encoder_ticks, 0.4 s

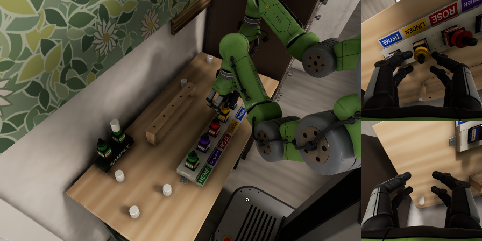R joints 23 -13 47 77 124 143 27, 433 -349 139, 0 0 -100, 27 96 0, 43, tips 18 -29 146, 18 30 146, -18 29 146, -18 -29 147. L joints -43 9 14 82 131 133 61, 397 -97 89, 0 0 -100, 39 92 0, 38, tips 18 27 147, 18 -26 146, -18 -27 147, -18 27 146. Torso joints 838. Base. Camera 208 511 763, 32 -53 -78, -84 -54 2
2311,1896,2579,2922,3459,3672,2351,43,18,-29,146,18,30,146,-18,29,146,-18,-29,147,1561,2155,2205,2976,3544,3556,2744,38,18,27,147,18,-26,146,-18,-27,147,-18,27,146,838,0,0,2048

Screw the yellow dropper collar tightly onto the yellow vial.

2311,1896,2579,2922,3459,3672,2351,42,18,-30,146,18,30,146,-18,28,146,-18,-29,146,1577,2149,2171,3032,3529,3580,3290,38,18,28,147,18,-27,146,-18,-26,147,-18,27,146,838,0,0,2048
